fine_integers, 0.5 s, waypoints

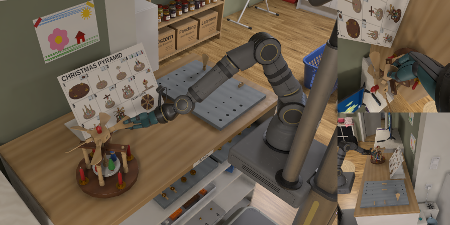R 429 464 202, 42 91 7, 41 -12 -90, 0, tips 13 35 104, 20 45 105, 6 46 105. Base. Camera -309 976 971, 56 -54 -63, -69 -72 1
42916,46354,20158,-15383,-63,-6988,0,1314,3500,10413,1990,4501,10531,555,4553,10464,0,0,0

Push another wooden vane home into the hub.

43199,46360,20158,-15381,-246,-6794,0,1489,4505,10060,1854,3934,10332,470,4083,10260,16,40,1
